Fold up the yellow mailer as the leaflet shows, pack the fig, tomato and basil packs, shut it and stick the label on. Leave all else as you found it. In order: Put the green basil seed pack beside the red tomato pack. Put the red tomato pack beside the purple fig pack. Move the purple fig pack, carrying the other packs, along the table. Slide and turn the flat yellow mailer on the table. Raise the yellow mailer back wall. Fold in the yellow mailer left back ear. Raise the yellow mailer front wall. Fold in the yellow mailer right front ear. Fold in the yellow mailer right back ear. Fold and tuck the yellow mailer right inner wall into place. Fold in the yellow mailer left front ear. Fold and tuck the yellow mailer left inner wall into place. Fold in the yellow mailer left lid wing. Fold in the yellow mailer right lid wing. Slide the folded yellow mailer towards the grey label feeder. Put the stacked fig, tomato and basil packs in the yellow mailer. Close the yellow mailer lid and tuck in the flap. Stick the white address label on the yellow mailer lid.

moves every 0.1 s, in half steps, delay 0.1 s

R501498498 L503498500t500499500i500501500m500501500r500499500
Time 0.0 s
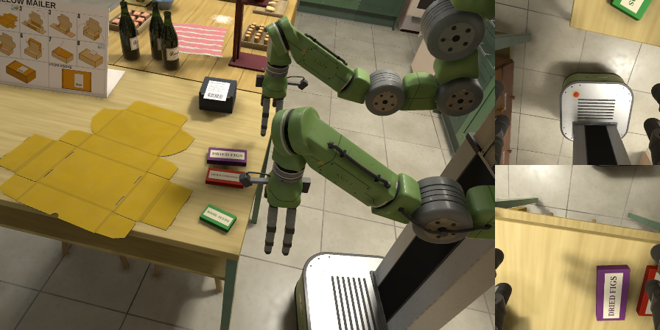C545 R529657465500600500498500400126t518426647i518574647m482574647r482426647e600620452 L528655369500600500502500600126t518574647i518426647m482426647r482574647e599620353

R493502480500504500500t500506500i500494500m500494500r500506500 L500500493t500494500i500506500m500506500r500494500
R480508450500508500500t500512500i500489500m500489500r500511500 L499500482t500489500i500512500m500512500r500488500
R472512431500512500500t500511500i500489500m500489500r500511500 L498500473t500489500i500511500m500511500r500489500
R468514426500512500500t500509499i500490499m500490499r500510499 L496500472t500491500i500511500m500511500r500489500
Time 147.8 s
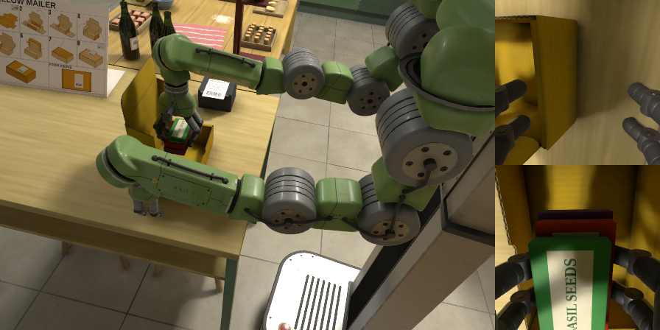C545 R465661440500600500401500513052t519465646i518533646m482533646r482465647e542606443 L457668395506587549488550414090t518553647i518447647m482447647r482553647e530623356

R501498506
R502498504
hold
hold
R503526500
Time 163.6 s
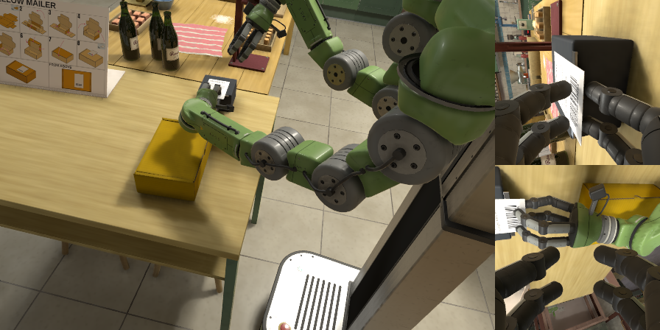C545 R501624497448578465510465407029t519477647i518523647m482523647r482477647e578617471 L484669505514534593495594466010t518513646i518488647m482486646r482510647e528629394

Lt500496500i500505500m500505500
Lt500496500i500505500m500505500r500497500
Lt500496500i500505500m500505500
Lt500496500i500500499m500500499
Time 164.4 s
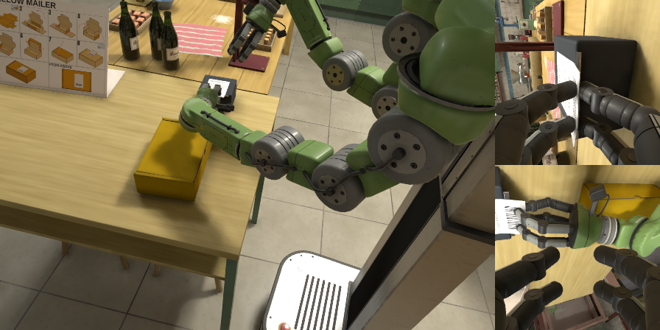C545 R501624497448578465510465407029t519477647i518523647m482523647r482477647e577617471 L484668506514534593495594466000t518506646i518493646m482492646r482505647e528628394

L499426472490498503500i500516492
L497424460486492502500r500485492
L496440449487480500500
L495462444491468498500
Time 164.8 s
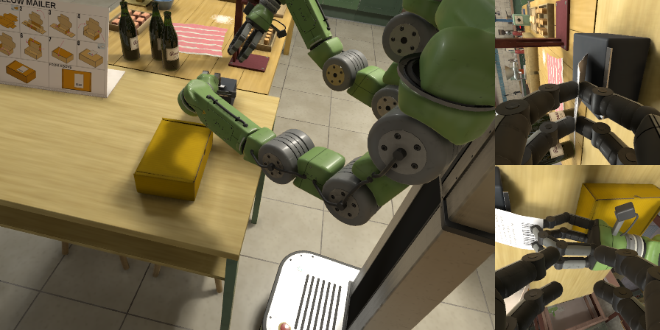C545 R501624497448578465510465407029t519477647i518523647m482523647r482477647e577617471 L483654499509541591495591459000t518506646i518495646m482492646r482504646e532626389

L495480444496462499500
L496490449498462499500
L497496450500462500500
L499498452500462500500
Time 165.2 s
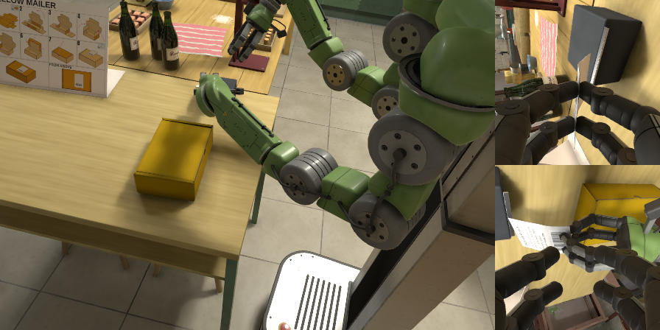C545 R501624497448578465510465407029t519477647i518523647m482523647r482477647e577617471 L481650488484545588508589456000t518506646i518495646m482492646r482504646e543629378

L496500452500462500500
L496500452500462500500
L498500453500462500500
L496498452500460500500
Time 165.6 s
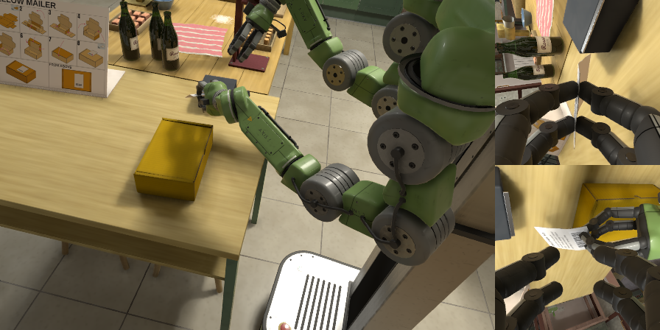C545 R501624497448578465510465407029t519477647i518523647m482523647r482477647e577617471 L479651477460545580521589460000t518506646i518495646m482492646r482504646e554631370

L495498454500460500500
L496500455498462499500
L496500455498462499500
L496500452500460500500t500491495i500515493
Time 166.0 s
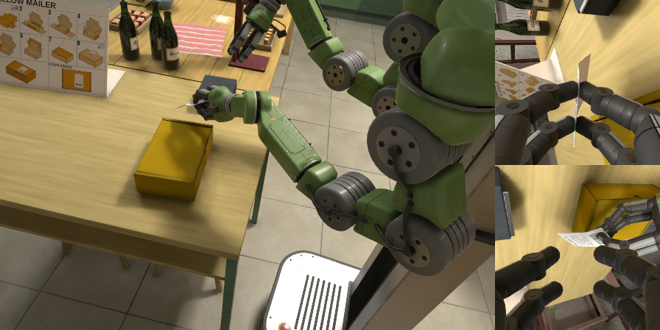C545 R501624497448578465510465407029t519477647i518523647m482523647r482477647e577617471 L478650467440546565532589467000t518506646i518495646m482492646r482504646e560631364

L495500454500460500500
R493508492499500494500 L495500454498460499500
R476534479496500482500 L493500452497460500500
R461554468493500472500 L493500452499460502500
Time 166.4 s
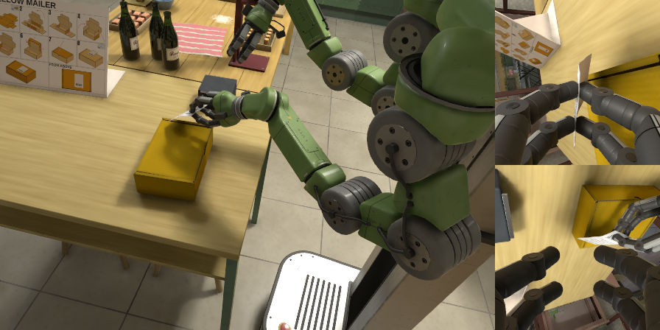C545 R500626496451580464509464407029t519477647i518523647m482523647r482477647e577617471 L476650457424546545540589477000t518506645i518495646m482492646r482504646e563632363

R456562462491500468500 L492502454500460500500
R456562462491498468500e453480500 L494502455498462499500e497504510
R456562465493498470500e450476500 L496500455498462499500e494500518
R452560464493500470500 L497500460498466499500e493494520
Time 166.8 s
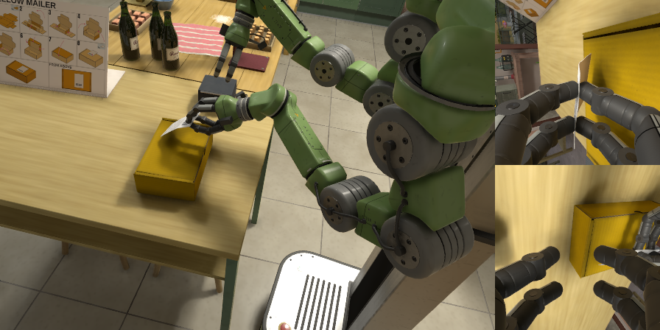C545 R491640488472586458501456410029t519477647i518523647m482523647r482477647e567614471 L474651446414546522545589489000t518506645i518495646m482492646r482504646e563633364

R443556462493500472500 L498500479498480499500
R430546463494500475500
R418530466495500484500 L500500497
R411516468496500492500
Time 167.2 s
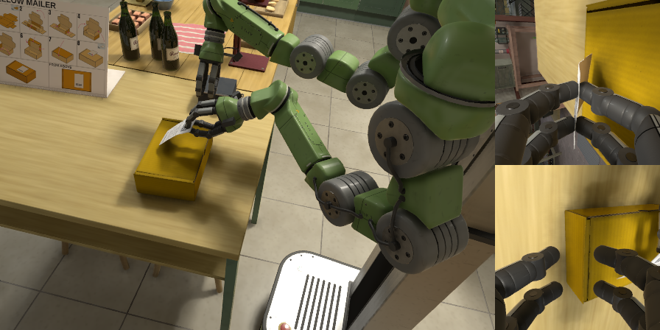C545 R477652481491588453492452413029t519477647i518523647m482523647r482477647e552610473 L474651442412547510546588494000t518506645i518495646m482492646r482504646e562632367

R408508469498502496500
R424504475498502499500
R460500487
R488498496
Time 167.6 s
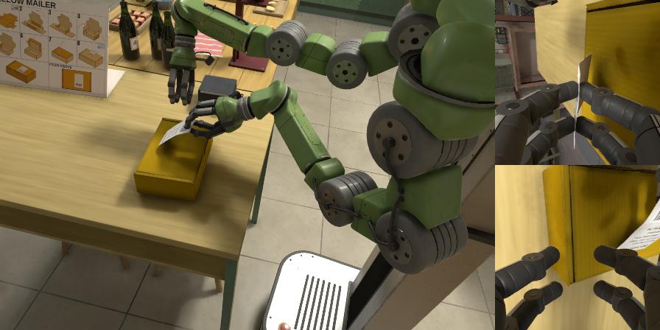C545 R460654475495587450490450414029t519477647i518523647m482523647r482477647e535603475 L473651442412547510547588494000t518506645i518495646m482492646r482504646e563632367

R500496500500502503500
hold
R503498500
hold
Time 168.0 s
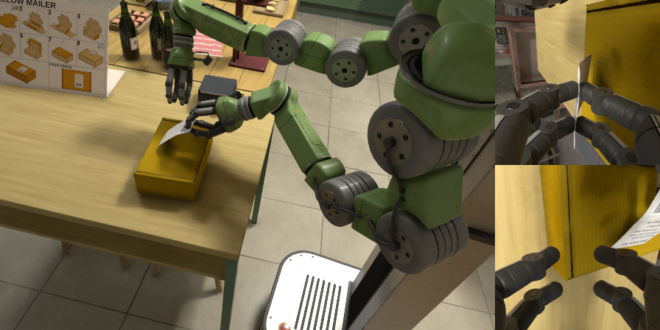C545 R459654475494587450489450414029t519477647i518523647m482523647r482477647e534602475 L474651442412547511547588494000t518506645i518495646m482492646r482504646e563632367

hold
L500500497
hold
hold
R496500462500500497500 L501514498502500504500
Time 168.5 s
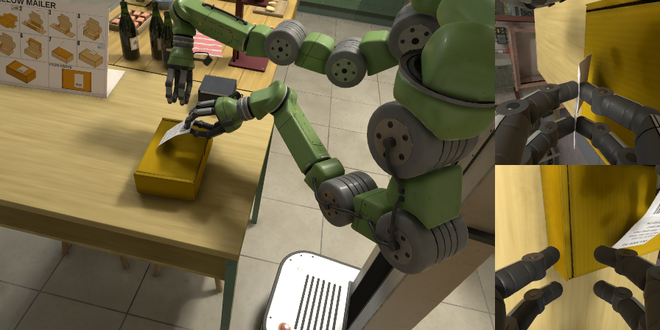C545 R459654475494587450489450414029t519477647i518523647m482523647r482477647e534602475 L473651442412547511547588494000t518506645i518495646m482492646r482504646e562632367

R492502424499500494500 L501528498502500507500
R490502407500500493500 L502534497500500507500
R488502409499500492500 L502534497500500507500
R489502412499500492500 L504534498501500506500
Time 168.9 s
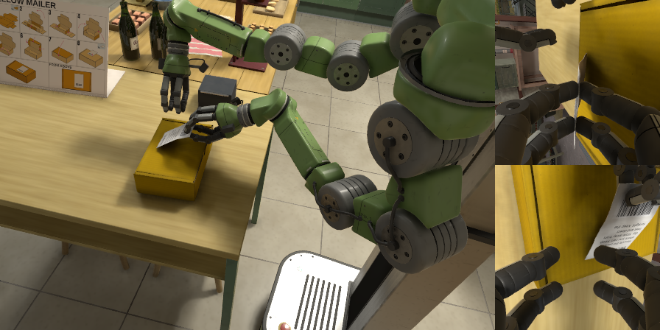C545 R458654463497587450488450414030t519477647i518523647m482523647r482477647e533603468 L473656442411544511543590495000t518506645i518495646m482492646r482504646e563634366

R489504414499500494500 L504532498502500504500t500493496i500510495m500512494r500489494
R494514425499500494500 L506518499t500498499i500504499m500504499r500496499
R494526441499500494500 L504506498t500501500i500499500m500499500r500501500
R498536466 Lt500501500r500501500
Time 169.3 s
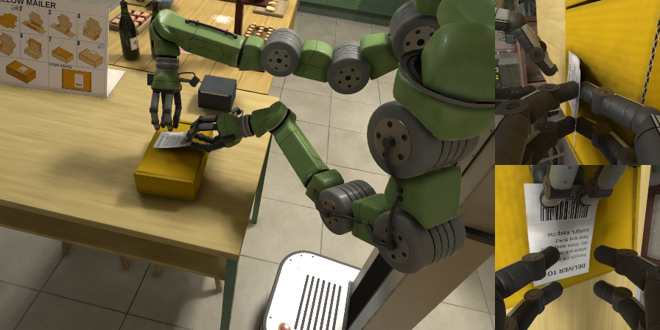C545 R455656445502587450485451414030t519477647i518523647m482523647r482477647e530603460 L474662442409541511541591495000t518507645i518495646m482492646r482504646e564637365

R500540490 Lt500502500i500498500m500498500r500502500
R503538500 Lt500502500i500497500m500497500r500502500
R503526500 Lt500506500i500492500m500494500r500508500
R506520499 Lt500513500i500487500m500489500r500515499
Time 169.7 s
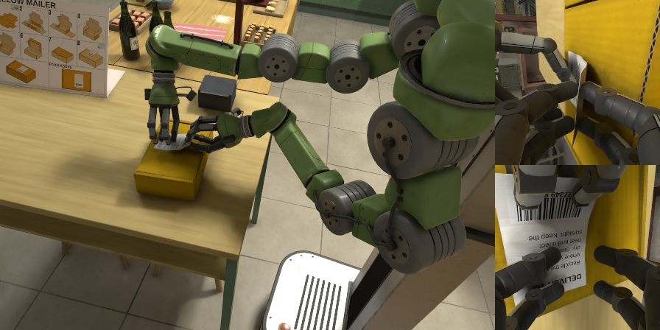C545 R454664441503586450484451414028t519479646i518523647m482523647r482481645e528605458 L474663442409541511541591495001t518510646i518492646m482490646r482508647e564637365

R505516496t500496501r500493502 Lt500519500i500485500m500486500r500519498
Rr500491503 Lt500517499m500490500r500517497
Rt499494502r500489504 Lt500513499r500514497
Rt499493502r500487504 Lt500509500r500512498
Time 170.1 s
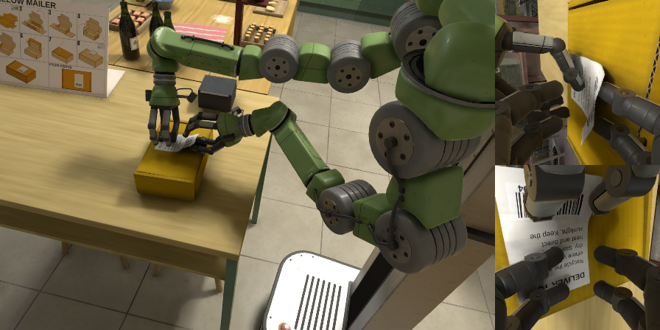C545 R454665441502587450485451414026t519481645i518523647m482523647r482484644e528606458 L473661442409540511540591496032t518526645i518478646m482477646r482523646e563636365

Rt499492503r500486505 L506510499t500500501i500506499m500505499r500499500
Rr500485505 Lt500493500i500512497m500512497r500491499
Rt499492503r500483505 Lt500488499i500517495m500517495r500484497
Rt499492502r500483504 L503504500
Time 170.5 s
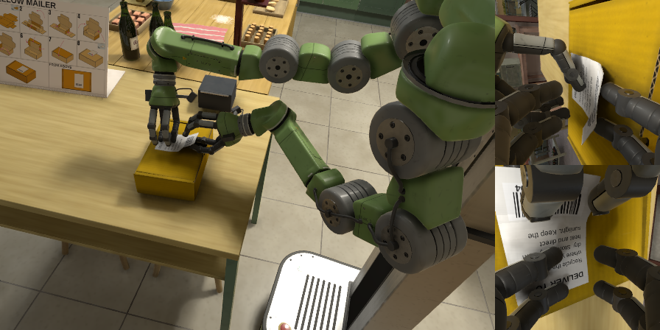C545 R454665441502587450485451414027t519480646i518523647m482523647r482483645e528606458 L474661442409541511541591496029t518526645i518481645m482480645r482521645e563636365

Rt499491502r500482504 L500498500499500502500t500495499i500507498m500507498r500490497
Rr500481504 L500494500t500506502i500485504m500486504r500509502
Rr500480505 L501494498t500508503i500482505m500483505r500514503
Rt500491502r500479505 L500494500r500515503
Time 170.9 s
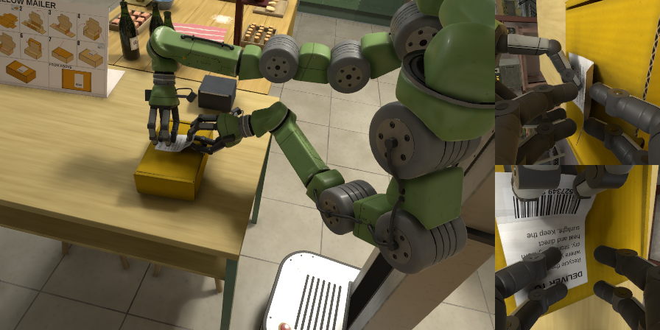C545 R454664440502587450485451414028t518478646i518523647m482523647r482482645e528606458 L474662442409541511540591495013t518519644i518490643m482489643r482516645e563637365

Rr500478504 L498496499r500511502
Rt500492502r500478504 L497498500
Rr500477504 L497500500r500507501
Rr500476504 L497498500m500499500
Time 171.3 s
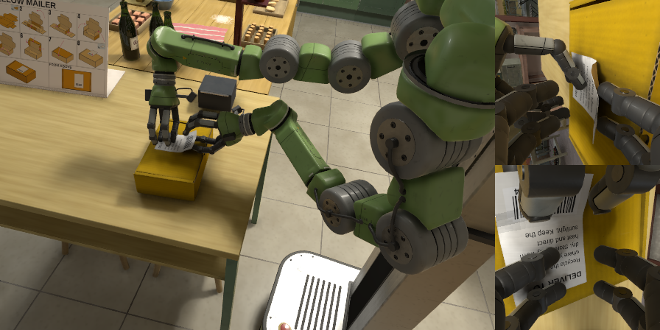C545 R454664440501587450485451414030t518477646i518523647m482523647r482481646e528606458 L474661442409540511540591495034t518525647i518475647m482476647r482526647e563636365

Rr500475504 Lr500505501
hold
Rt501492502r500474504 Lr500502500
Rr500473504 Lr500501500
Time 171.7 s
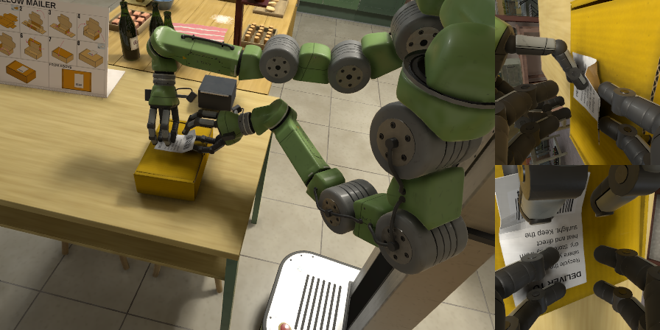C545 R454664440501587450485451414030t518477647i518523647m482523647r482481646e528606458 L474660442409541511540591495034t518525647i518475647m482475647r482529647e563636366

Lr500500499
Rt501493502r500472504 L500500500r500499500
L504500498r500499500
Rr500471504 L508498499r500499500
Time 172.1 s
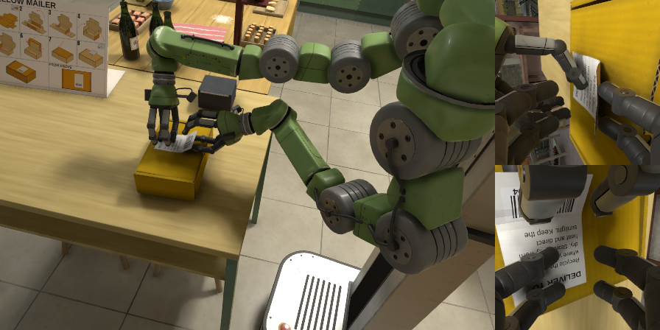C545 R454664440501587450485451414030t518476647i518523647m482523647r482480646e528606458 L474660442409541511540591495034t518525647i518475647m482475647r482528647e563636366

Rr500470504 L513496500r500497500
L512498501
Rr500469503 L507500500
Rt501494501
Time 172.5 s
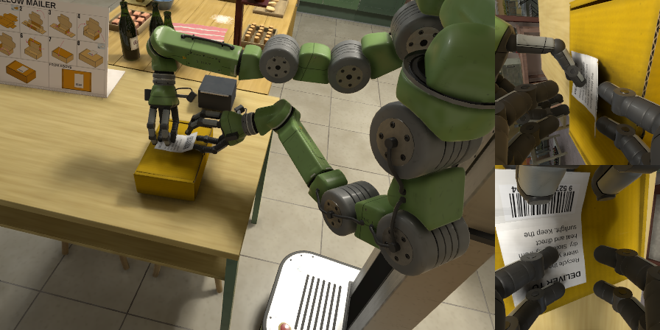C545 R454664440501587450485451414031t518476647i518523647m482523647r482480646e528606458 L476660441409540511540591495034t518525647i518475647m482475647r482526647e564636364

Rr500469503
Rt501495501r500468503
Rt500495501
Rr500467503 L499500502
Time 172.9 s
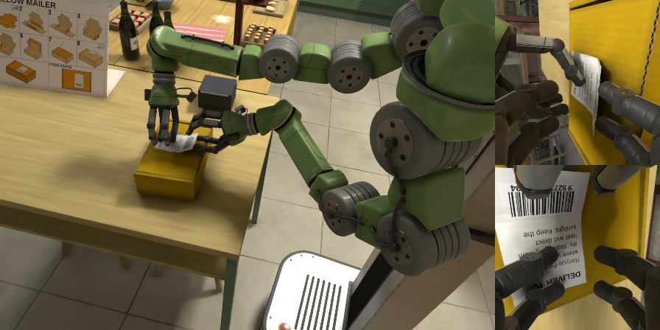C545 R454664440501587450485451414031t519476647i518523647m482523647r482479646e528606458 L476660441409540511540591495034t518525647i518475647m482475647r482525647e564636364

Rt500496501 L498500503
hold
Rr500466502
Rt500497501r500465502 L500500503
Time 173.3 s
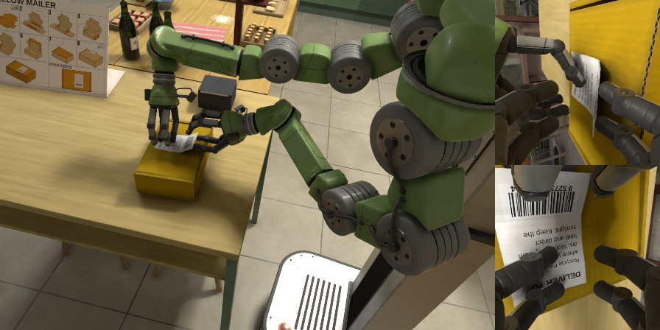C545 R454664440501587450485451414031t519476647i518523647m482523647r482479646e528606458 L476660442409540511540591495034t518525647i518475647m482475647r482525647e564636365

hold
Rr500465502
Rt499498501r500464502 L503500500
L511496498
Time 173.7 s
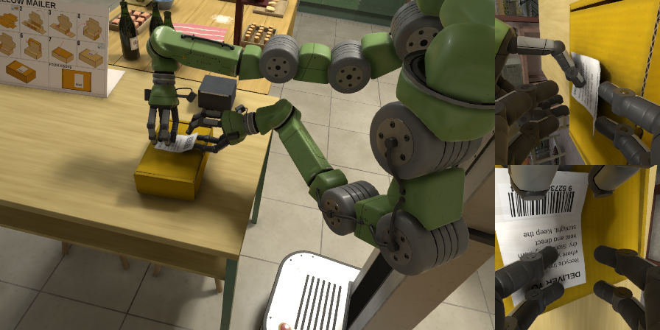C545 R454664440501587450486451414031t519476647i518523647m482523647r482479646e528606458 L476660442409540511540591495034t518525647i518475647m482475647r482525647e564636365

L520492497
Rt500499501r500463503 L522490497
Rr500463502 L515490476501500496500
Rt500499500 L502488444498500489500
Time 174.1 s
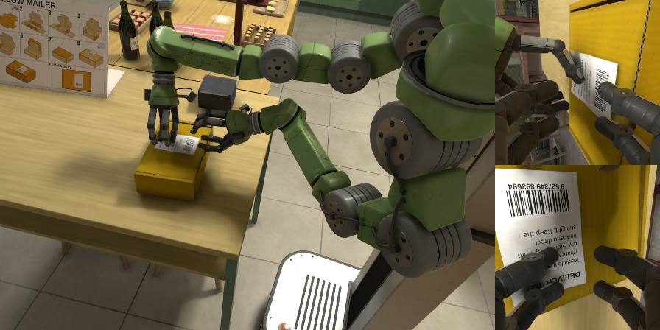C545 R454664440501587450486451414031t518476647i518523647m482523647r482479646e528606458 L480658441409540511540591495034t518525647i518475647m482475647r482525647e565636363

R509516504508500496500 L494488421498500483500
R511504506522500497500 L492486414498500483500
R511502508534498498500t501500500r500463502 L488486413498500483500e525496454
R512506511538498499500t500501500 L486484412497498480500e524506465
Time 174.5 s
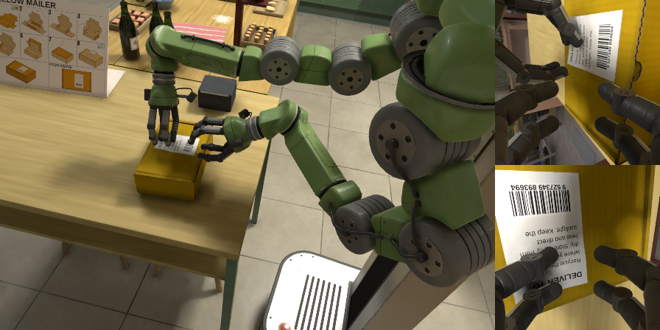C545 R454663440501590457486457411031t518475647i518523647m482523647r482474647e529606456 L480656426414550511550587494034t518525647i518475647m482475647r482525647e570633352

R512514511538500499500r500474501e503508482 L479482412497498480500e519514482
R510516510537500500500t500501500r500481501 L466480412497498480500e512506497
R510520510536500499500r500487501 L455478414496498479500
R510526510530500500500r500493501e502506484 L449476414496500479500e485496524
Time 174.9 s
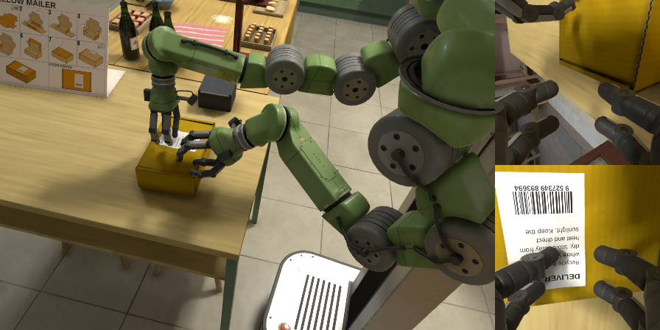C545 R455664443500599484488484402030t518476647i518523647m482523647r482458649e532609449 L475652406422562510562578493034t518525647i518475647m482475647r482525647e574635347

R517526508521500498500r500499501 L446476415496500479500e468496529
R529522504r500501501 L446476415497500478500e450494530
R539520502502500497500r500503500 L459478434498498483500e452492521
R543520500r500507500 L482488471
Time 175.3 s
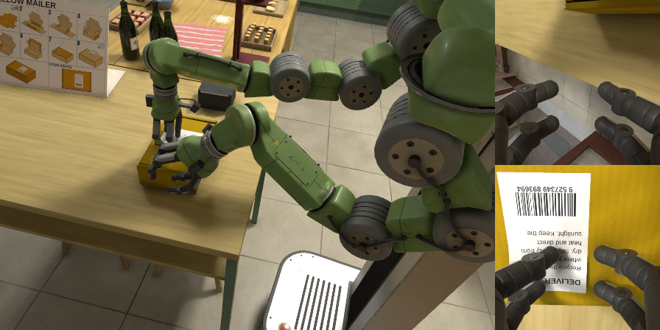C545 R457666444498600501488501401030t519477647i518523647m482523647r482460649e535611444 L463648387434574509574567491034t518525647i518475647m482475647r482525647e568634352

R547518498r500510500 L498498496498500499500
R548518496r500512500
R544518495r500512499
R544516495r500512499
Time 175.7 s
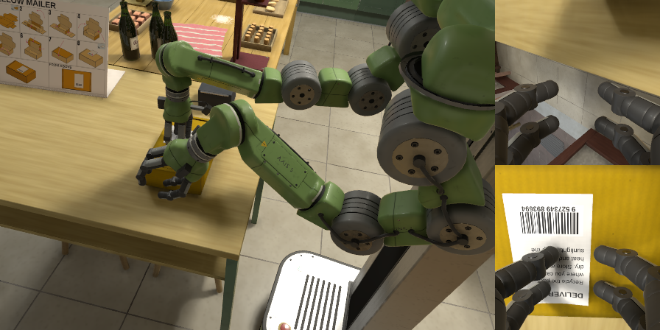C545 R465666444498600502488502401030t519477647i518523647m482523647r482467648e543615443 L461646383436576509576564490034t518525647i518475647m482475647r482525647e565633353

R535516496r500510499
Rr500507500
Rr500505500
Rt500500499i500501500
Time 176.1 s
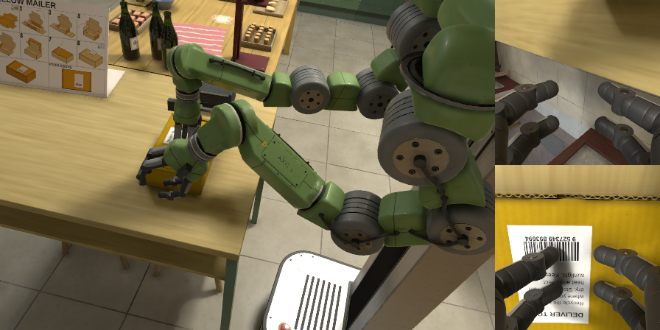C545 R471667443498600501488501401029t518477647i518522647m482522646r482478646e548617443 L461646383436576508576565491034t518525647i518475647m482475647r482525647e565633353

Rr500503500
hold
Rm500501501r500502501
Rt500500501 L503498500
R507514498498500496500
Rr500501501 L501500498
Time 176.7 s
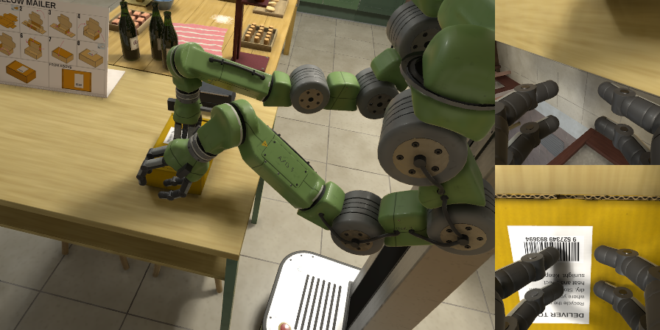C545 R471667443498600501488501401030t518477646i518523647m482523646r482478646e548617444 L461646383436576508576565491034t518525647i518475647m482475647r482525647e565633353

hold
hold
R508488499r500500501 Lt500502500i500497500m500498500r500502500
R508464503t500500499 Lt500508500i500492500m500492500r500508500
R505446526500500507500r500499500 Lt500512500i500488500m500487500r500513500
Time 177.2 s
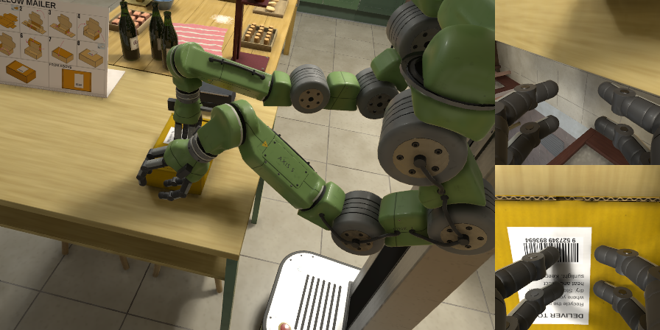C545 R471666443499600501488501401030t518477647i518523647m482523647r482479647e548617444 L461647383436576508576565491035t518526647i518474647m482475647r482525647e565633353

R509448552501500516500t500498500i500502500m500502500r500497500 Li500490500
R515464574502500521500t500493500i500507500m500507499r500491499 Lm500494500
R516476589502500524500t500488500i500512500m500512499r500487499
R515484594504500525500t500490500
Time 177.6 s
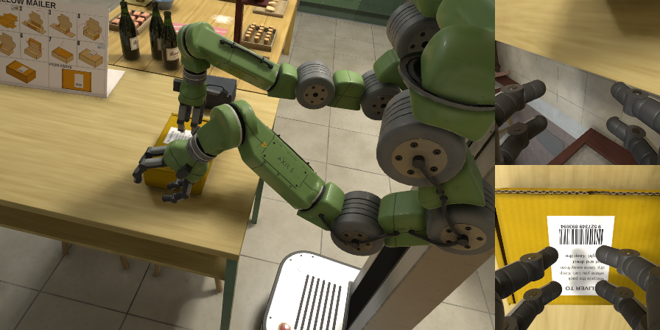C545 R472656452489599501488500401035t518474646i518526647m482526647r482475647e553616447 L461646383436576508576565491058t518537647i518463647m482463647r482537647e566633353

R514484595504500528500m500506500r500494500
R513484592504500528500
R514484585505500526500
R510490553504500515500 L503498500
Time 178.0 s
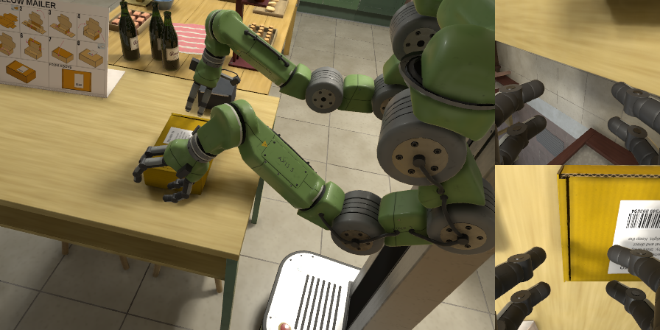C545 R474653473469595503488499401054t518465646i518535647m482535646r482465646e562624454 L461646383436576508576565491059t518538647i518462647m482462647r482538647e565633353

R504496518
hold
hold
hold
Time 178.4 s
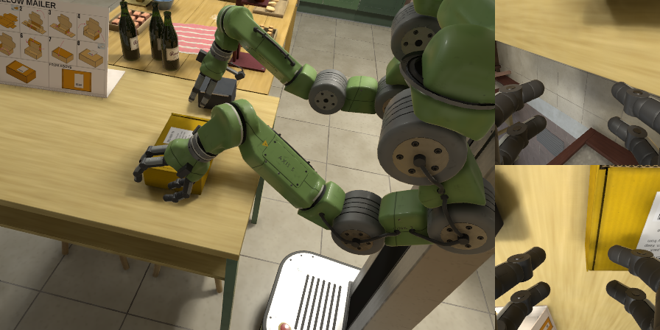C545 R475651480463593504488500401055t518465646i518535647m482535646r482465646e565626456 L461646383436576508576565491059t518538647i518462647m482462647r482538647e565633353

hold
R504498498
L504498498
R502498497
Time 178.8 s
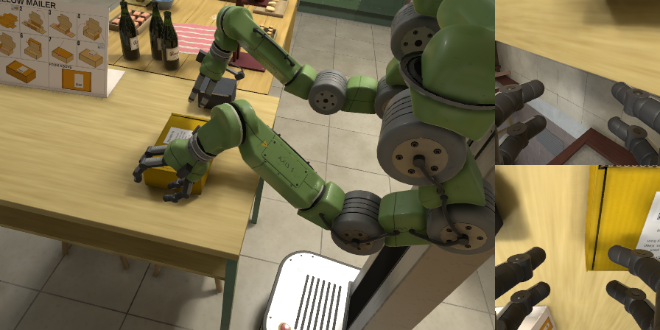C545 R475651480463593505488500401055t518465646i518535647m482535646r482465646e565626456 L461646383436576508576565491059t518538647i518462647m482462647r482538647e565633353

hold
hold
hold
R483508462498502489500t500505500i500495500m500495500r500505500
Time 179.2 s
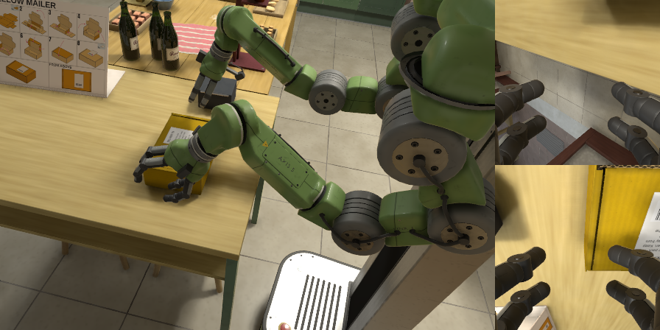C545 R475651480463593505488500401055t518465646i518535647m482535646r482465646e565626456 L461646383436576508576565491059t518538647i518462647m482462647r482538647e566633353

R462518424496504475500
R452522407496504469500t500505500i500495500m500495500r500505500
R452522407496502469500t500505500i500495500m500495500r500505500e418452473
R456524412496502469500t500505500i500495500m500495500r500505500e418452473
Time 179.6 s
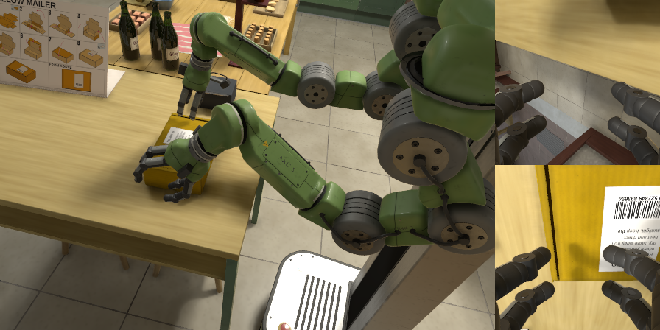C545 R468656464481598503486500401044t518470647i518530647m482530647r482470647e555619453 L461646383436576508576565491059t518538647i518462647m482462647r482538647e566633353

R463526422495504474500t500504499i500494499m500495499r500506499
R480536450496502485500t500501500i500498500m500498500r500502500
R493544480499500494500
R501540496
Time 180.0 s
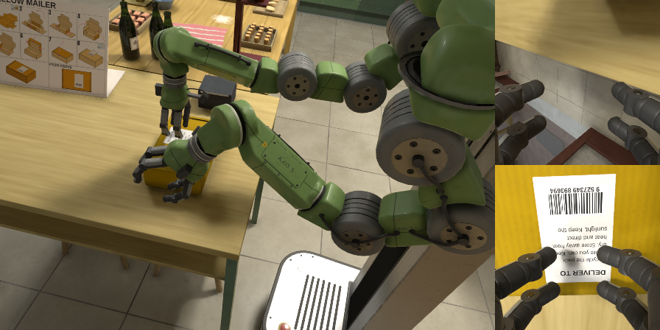C545 R461663450498600501484501401035t518474646i518526646m482526646r482475646e540611447 L461646383436576508576565491059t518538647i518462647m482462647r482538647e566633353

R502526501
R503514502
R504510501
R509496502
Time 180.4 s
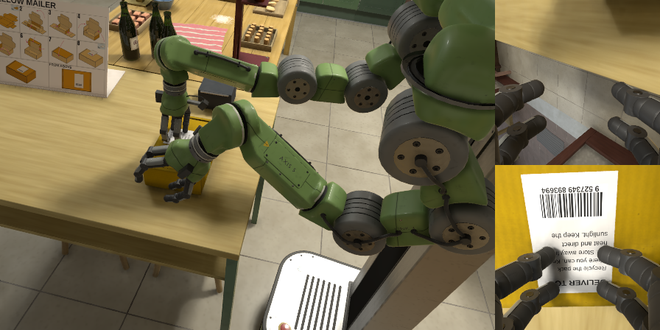C545 R461666450497600501484500401036t518474646i518526646m482526646r482474646e539613447 L462646383436576508576565491059t518538647i518462647m482462647r482538647e566633353

R521484498
R555482494
R581492488
R567504490
